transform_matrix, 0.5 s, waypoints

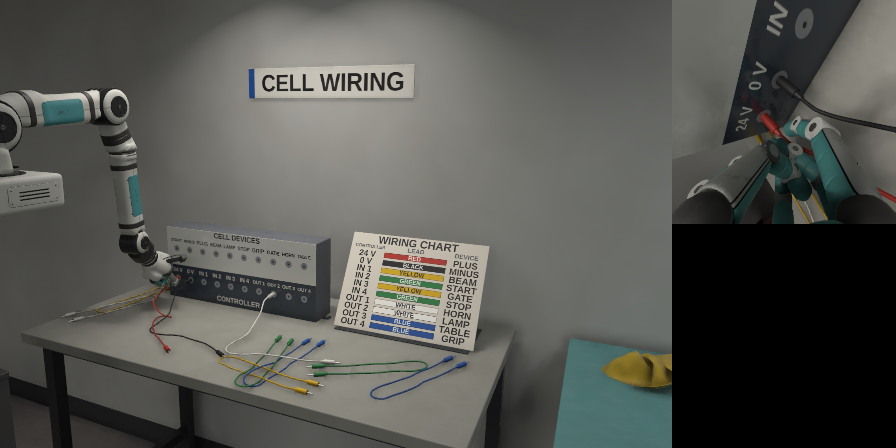R 664 48 70, 70 12 -70, -66 48 -58, 17, tips 0 29 98, 13 -4 146, -7 -11 122, -6 6 143, -26 -8 109. Base. Camera -720 -1227 643, 89 42 -20, 43 -90 1
matrix: -0.269 -0.662 0.700 0.664 -0.868 0.481 0.121 0.048 -0.417 -0.575 -0.704 0.070; gripper: 0.017; thumb: 0.000 0.029 0.098; index: 0.013 -0.004 0.146; middle: -0.007 -0.011 0.122; ring: -0.006 0.006 0.143; little: -0.026 -0.008 0.109
base: 0.000 0.000 0.000

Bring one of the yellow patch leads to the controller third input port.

matrix: -0.269 -0.662 0.699 0.641 -0.868 0.481 0.121 0.023 -0.416 -0.574 -0.705 0.098; gripper: 0.023; thumb: 0.000 0.028 0.100; index: 0.014 -0.004 0.147; middle: -0.009 -0.013 0.118; ring: -0.008 0.012 0.146; little: -0.026 -0.008 0.108
